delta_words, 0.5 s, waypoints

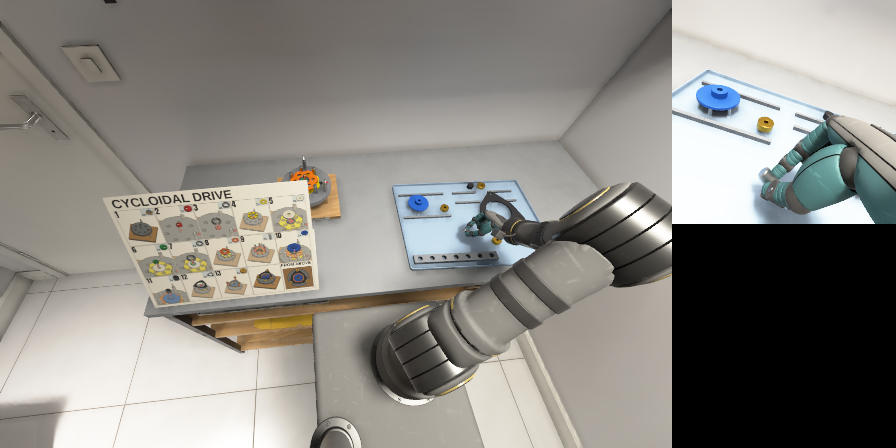R 377 638 399, -43 90 9, 18 -1 98, 0, tips 13 30 105, 13 50 106, 6 37 55. Base. Head -6 57. Camera 691, 0 83 55, 100 0 0

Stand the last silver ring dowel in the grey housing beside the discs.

R left 15 up 8 near 27 tipaway 5 cw 3 tipleft 22 close 1t501507498i501492498m500500500 B500500500
